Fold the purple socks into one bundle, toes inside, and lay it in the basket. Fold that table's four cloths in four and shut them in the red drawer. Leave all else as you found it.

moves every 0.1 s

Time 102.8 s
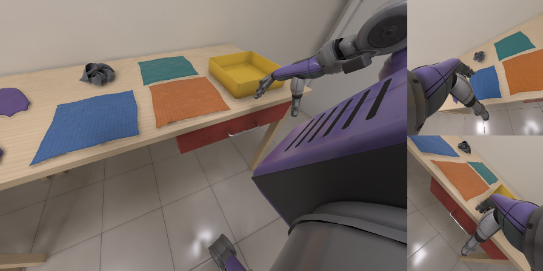C549 R553561334501600500435500576096t515488623i521606624m504606625r487607622e616543268 L456497308500600500565500424096t515512623i521394624m504394625r487393622e425481240 E459549

hold
E500492
E500471
E500441
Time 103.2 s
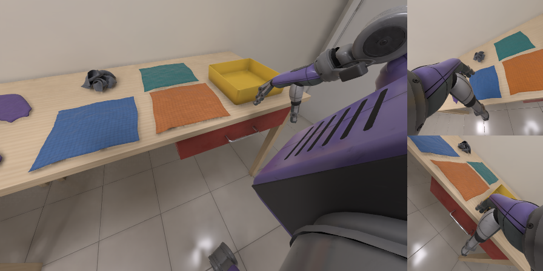C546 R553563333501600500435500576096t515488623i521606624m504606625r487607622e616544267 L456498308500600500565500424096t515512623i521394624m504394625r487393622e425482239 E459546

E506414
E553432
E602460
E639486
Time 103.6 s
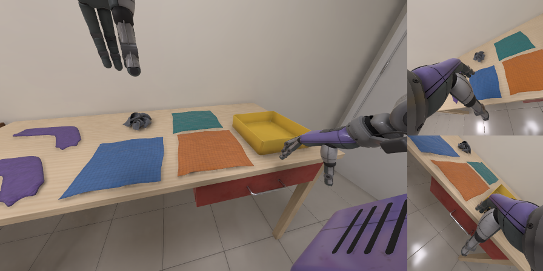C531 R570568320500600500449500586096t515488623i521606624m504606625r487607622e621550244 L469503311500600500551500414096t515512623i521394624m504394625r487393622e428487249 E468531

E648496
E641498
E622499
E593500
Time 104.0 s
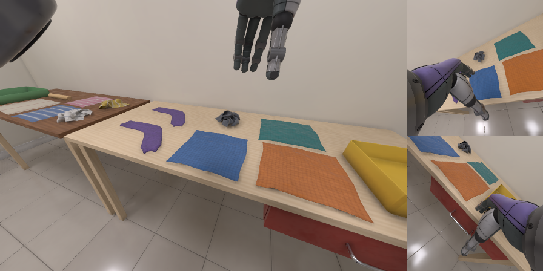C530 R611568256500600500512500599096t515488623i521606624m504606625r487607622e604550165 L527504311500600500487500401096t515512623i521394624m504394625r487393622e455488288 E507530

E558500
hold
hold
hold
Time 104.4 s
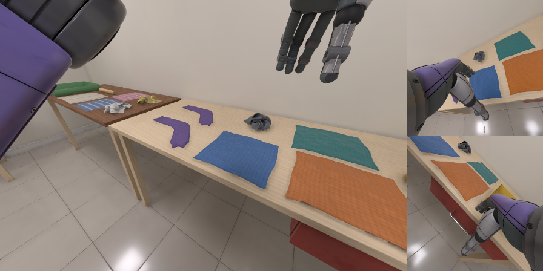C530 R614568240500600499527500596096t515488623i521606624m504606625r487607622e594550150 L539504306500600500473500404096t515512623i521394624m504394625r487393622e465488293 E515530

hold
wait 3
R500497500 L500497500
R500492500e502501503 L500492499e500492498
R500486500e503498504 L500485498e499485497
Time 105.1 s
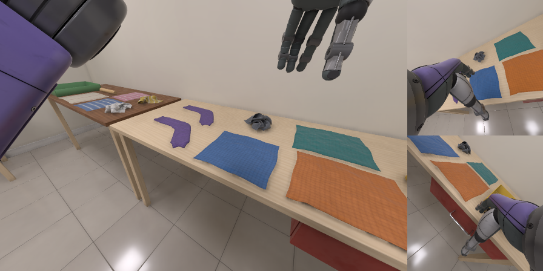C530 R614568240500600500527500596096t515488623i521606624m504606625r487607622e595551151 L539503306500600500473500404096t515512623i521394624m504394625r487393622e465488293 E515530

R500481500e503491504 L500480499e499480496
R500477499500500500500e504488504 L500477500e499478495
R500472500e506486506 L500472500501500500500e500475493
R500473500e506485506 L500473499e500476494
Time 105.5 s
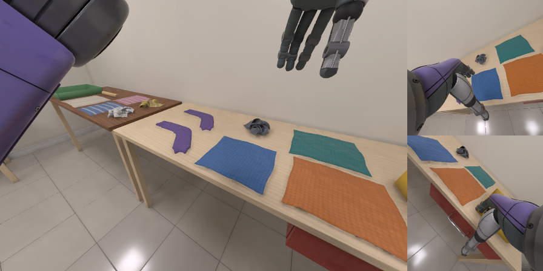C530 R615567242500600500527500596096t515488623i521606624m504606625r487607622e597556155 L540502309500600500473501404096t515512623i521394624m504394625r487393622e465487293 E515530

R500476500e504484504 L500476499e500478495
R500478500e503484503 L500478500e500479496
R500478500e503484503 L500478501e499479496
R500479501e503484503 L500479500e499480496
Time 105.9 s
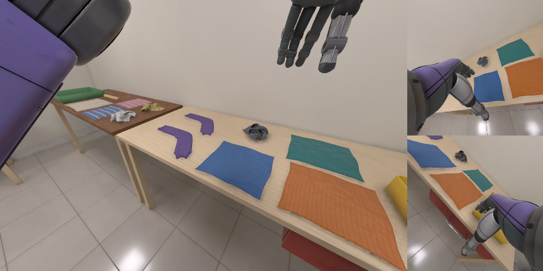C530 R615566244500600500527500596096t515488623i521606624m504606625r487607622e600558159 L540501311500600501473501404096t515512623i521394624m504394625r487393622e466487293 E515530

R500479501e503484503 L500479500e499479496
R500478500e502485503 L500478500e500479496
R500477500e502484504 L500477500e500478496
R500478500e502484503 L500479500e499478496
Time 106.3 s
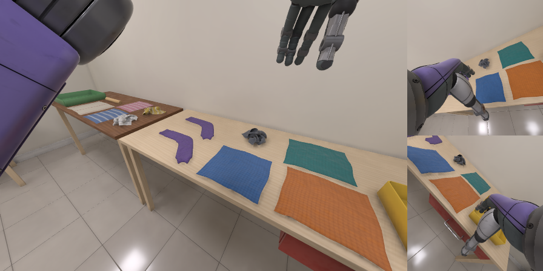C530 R616566246500600500527500596096t515488623i521606624m504606625r487607622e601559163 L541501312500600501473501404096t515512623i521394624m504394625r487393622e467486293 E515530

R500479500e502484503 L500480501e499479497
R500479500e502485504 L500479501e499479497
R500481500e501485503 L500481501e499480497
R500486500e499487502 L500486501e498482499
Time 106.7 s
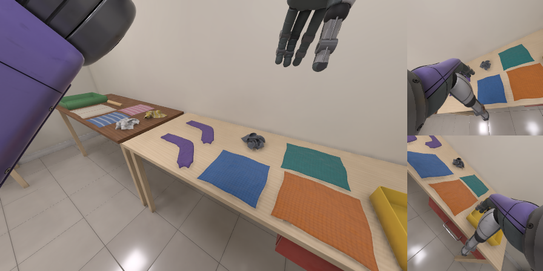C530 R616566248500600500527500596096t515488623i521606624m504606625r487607622e603563167 L541501315500600501473501404096t515512623i521394624m504394625r487393622e467487294 E515530

R500493500e499495503 L500494501499500500500e498490500
Re500501504 L501499501
R500500500
R500499500500500500500
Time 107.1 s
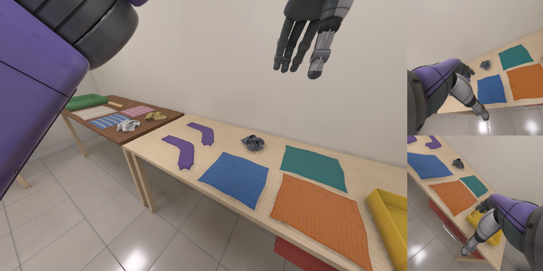C530 R617568249500600500527500596096t515488623i521606624m504606625r487607622e603566168 L542504316500600500473500404096t515512623i521394624m504394625r487393622e467488295 E515530

R500499500
hold
hold
L502500499499501499500
L505503497497501496500
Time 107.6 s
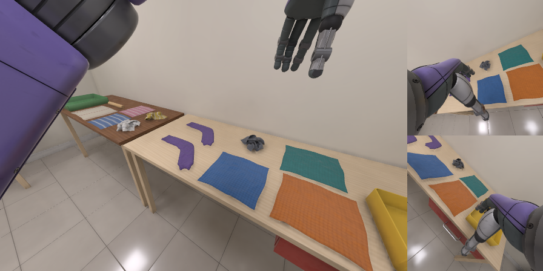C530 R617568249500600500527500596096t515488623i521606624m504606625r487607622e603566169 L542504316500600500473500404096t515512623i521394624m504394625r487393622e467488295 E515530

L509507494494502493500
L513509490490503490500e496507507
L517510485487504487500e495509508
L519510481483504485500e494513510
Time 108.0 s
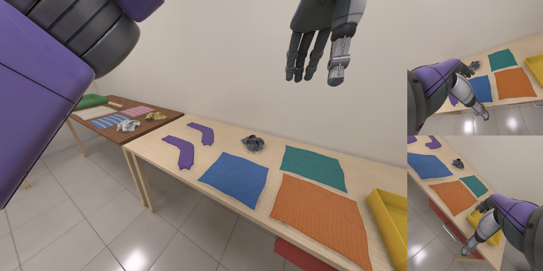C530 R617568249500600500527500596096t515488623i521606624m504606625r487607622e603566169 L548507311514598486468491406096t515512623i521394624m504394625r487393622e465492298 E515530

L521508476479504482500e493517512
L522504471474504479500e491519514
L520499467469503478500e490523515
L517491464464502477500e489525515
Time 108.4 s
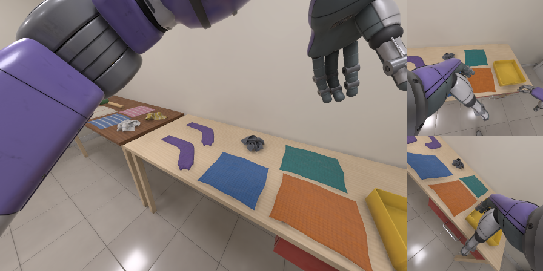C530 R617568249500600500527500596096t515488623i521606624m504606625r487607622e603566169 L558509297538578450457467416096t515512623i521394624m504394625r487393622e462500304 E515530

L513483464459500477500e487529515
L508472465453499477500e486531514
L500463473448498479500e485534513
L492455483443498480500e483539513
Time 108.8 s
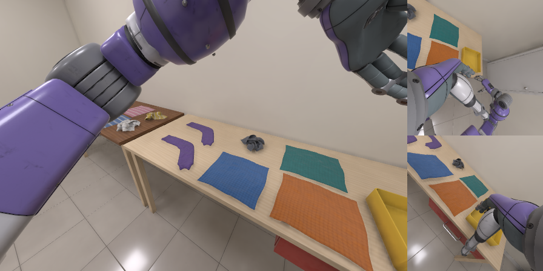C530 R616568249500600500527500596096t515488623i521606624m504606625r487607622e603566169 L562495282555516418442437448096t515512623i521394624m504394625r487393622e457512310 E515530

L483449495438499482500e483541511
L475449511434500485500e481542508
L470455529430501489500e478542505
L464460544427503491500
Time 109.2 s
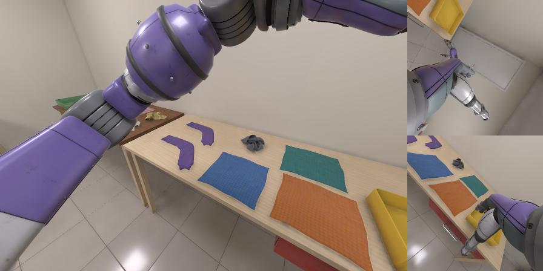C530 R617568249500600500527500596096t515488623i521606624m504606625r487607622e603566169 L553471287551433447428432516096t515512623i521394624m504394625r487393622e448529313 E515530

L461474557426505492500
L461492567425507493500
L462511571426508494500
L464531571426509495500
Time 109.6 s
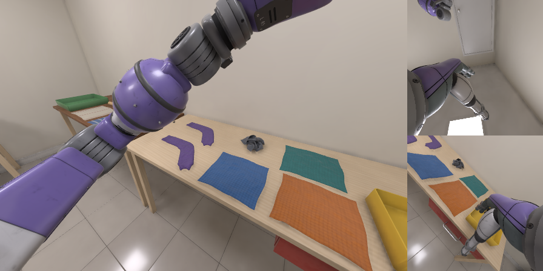C530 R617568249500600500527500596096t515488623i521606624m504606625r487607622e603566169 L536466318544417535429492570096t515512623i521394624m504394625r487393622e438548312 E515530

L467549565428509495500
L470564557429508495500
L473575546432505495500e478534483
L473583536434502496500e479531482
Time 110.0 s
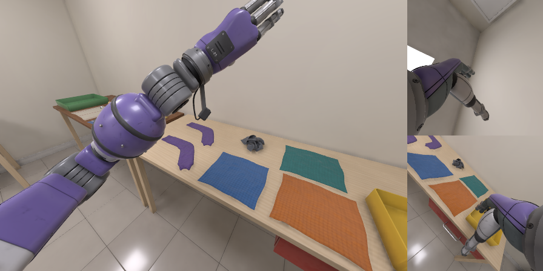C530 R617568249500600500527500596096t515488623i521606624m504606625r487607622e603566169 L525490342548474584437557553096t515512623i521394624m504394625r487393622e427562305 E515530

L472583524440498498500e480525481
L469584515445494499500e480520481
L467580508451490501500e481517482
L465573504456487503500e484513484
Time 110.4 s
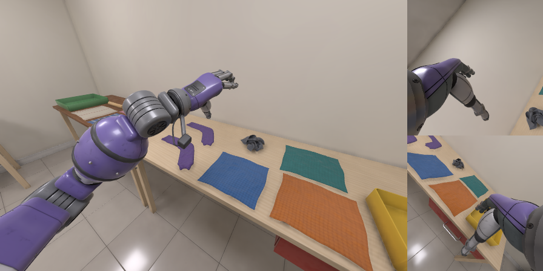C530 R617568249500600500527500596096t515488623i521606624m504606625r487607622e603566169 L510532351543553573439577480096t515512623i521394624m504394625r487393622e418571297 E515530

L461568500460485504500e486510485
L460560496466484505500e487509486
L459554493469483506500e489507488
L461546491473483507500e491504490
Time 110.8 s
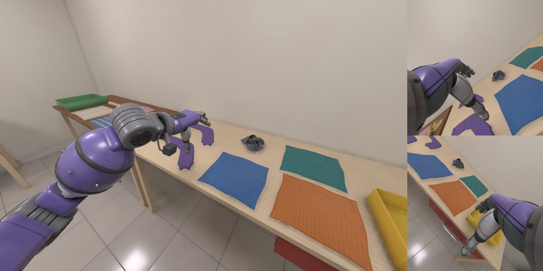C530 R617568249500600500527500596096t515488623i521606624m504606625r487607622e603566169 L492561349524587542446548431096t515512623i521394624m504394625r487393622e412576291 E515530

L463540489477484507500e492503491
L466533488480485507500e493503492
L469527488483487507500e494503493
L472522488485489506500e495502494
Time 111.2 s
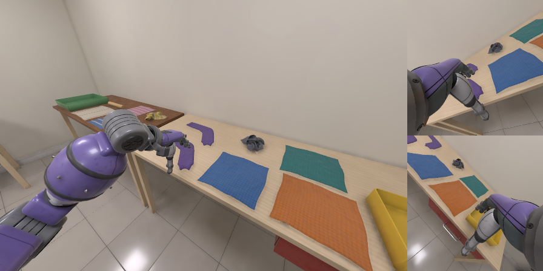C530 R617568249500600500527500596096t515488623i521606624m504606625r487607622e603566169 L477576343509598517460519410096t515512623i521394624m504394625r487393622e408578286 E515530

L476519489487490505500e495502495
L482514491491492504500e497501496
L486510492493494504500
L491506494495496503500
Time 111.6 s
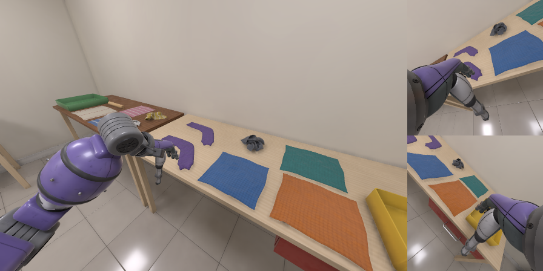C530 R617568249500600500527500596096t515488623i521606624m504606625r487607622e603566169 L468583338501600502471503404096t515512623i521394624m504394625r487393622e406578284 E515530

L495503497
hold
hold
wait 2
B501502499
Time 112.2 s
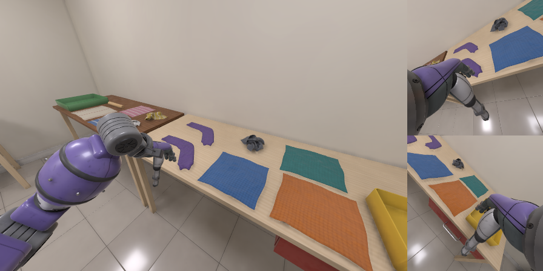C530 R617568249500600500527500596096t515488623i521606624m504606625r487607622e603566169 L467584337500600500472500404096t515512623i521394624m504394625r487393622e405578284 E515530

B503504499
B505507498
B507510497
B509512496
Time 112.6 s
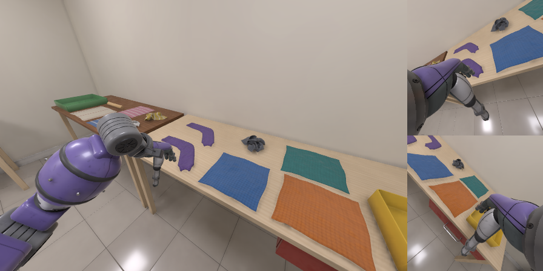C530 R617568249500600500527500596096t515488623i521606624m504606625r487607622e603566169 L467584337500600500472500404096t515512623i521394624m504394625r487393622e405578284 E515530

B511514495
B512517494
B514519494
B516521493
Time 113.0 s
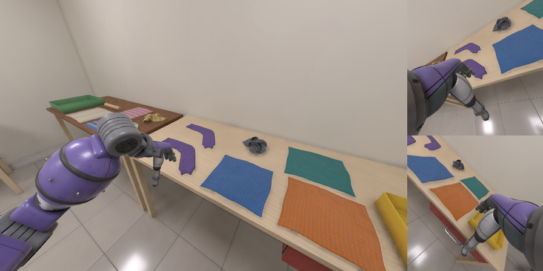C530 R617568249500600500527500596096t515488623i521606624m504606625r487607622e603566169 L467584337500600500472500404096t515512623i521394624m504394625r487393622e405578284 E515530

B518524492
B518525491
B520527491
B521529491
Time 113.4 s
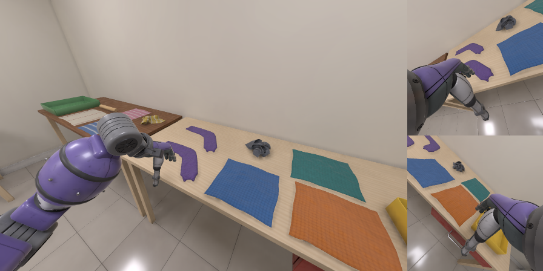C530 R617568249500600500527500596096t515488623i521606624m504606625r487607622e603566169 L467584337500600500472500404096t515512623i521394624m504394625r487393622e405578284 E515530

B523532490
B524533489
B526534488
B527535488
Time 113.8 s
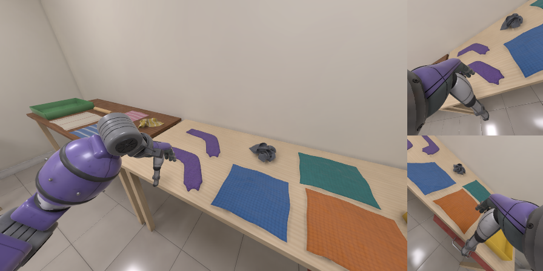C530 R617568249500600500527500596096t515488623i521606624m504606625r487607622e603566169 L467584337500600500472500404096t515512623i521394624m504394625r487393622e405578284 E515530

B527536488
B528538487
B528538487
B529539487
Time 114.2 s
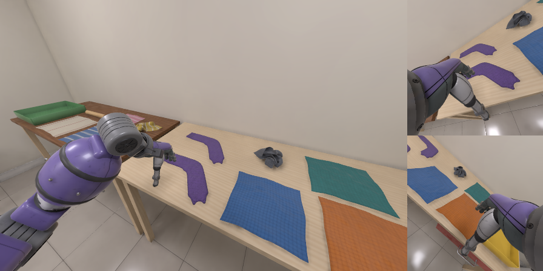C530 R617568249500600500527500596096t515488623i521606624m504606625r487607622e603566169 L467584337500600500472500404096t515512623i521394624m504394625r487393622e405578284 E515530

B529539487
B530540487
B530541487
B530541486
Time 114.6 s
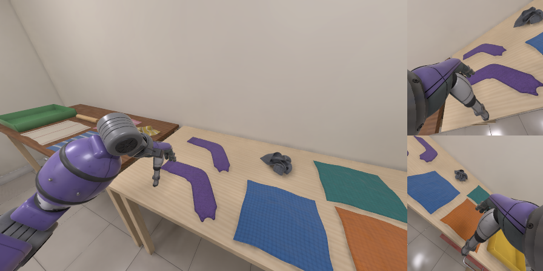C530 R617568249500600500527500596096t515488623i521606624m504606625r487607622e603566169 L467584337500600500472500404096t515512623i521394624m504394625r487393622e405578284 E515530

B530540486
B530539487
B530540487
B529539487
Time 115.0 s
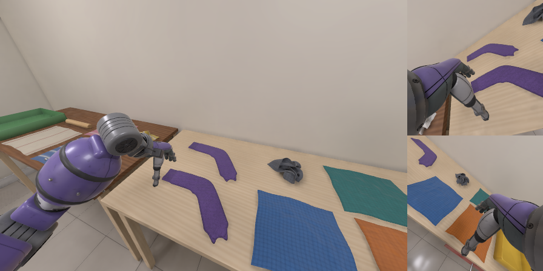C530 R617568249500600500527500596096t515488623i521606624m504606625r487607622e601566170 L467584337500600500472500404096t515512623i521394624m504394625r487393622e404578287 E515530

B528538487
B527537487
B527537488
B526535489
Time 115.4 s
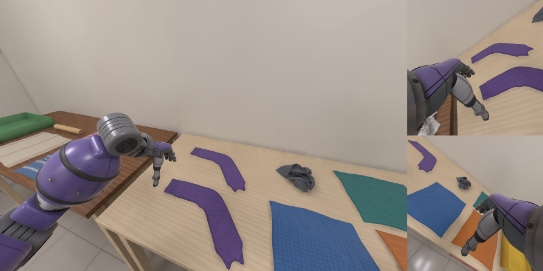C530 R617568249500600500527500596096t515488623i521606624m504606625r487607622e603566169 L467584337500600500472500404096t515512623i521394624m504394625r487393622e405578284 E515530

B526534489
B524532489
B523531489
B521529490
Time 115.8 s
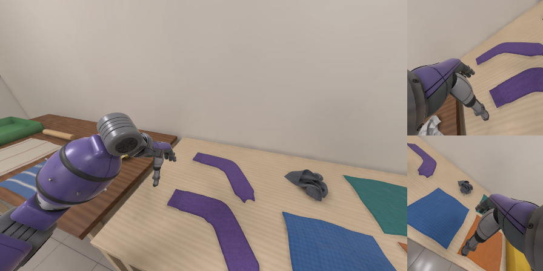C530 R617568249500600500527500596096t515488623i521606624m504606625r487607622e602566170 L467584337500600500472500404096t515512623i521394624m504394625r487393622e404578286 E515530

B520527491
B519526492
B517523492
B516521493
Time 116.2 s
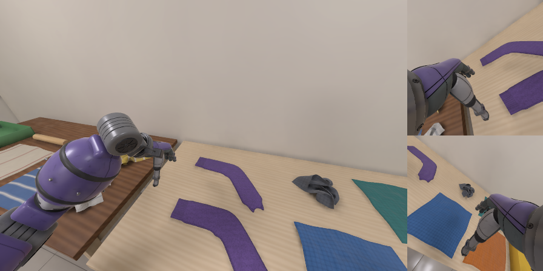C530 R617568249500600500527500596096t515488623i521606624m504606625r487607622e603566168 L467584337500600500472500404096t515512623i521394624m504394625r487393622e406578284 E515530

B514519494
B512517495
B511515495
B509512496
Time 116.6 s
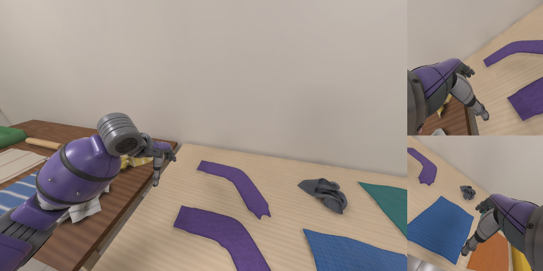C530 R617568249500600500527500596096t515488623i521606624m504606625r487607622e603566169 L467584337500600500472500404096t515512623i521394624m504394625r487393622e406578284 E515530

B507509496
B505507497
B503504499
hold
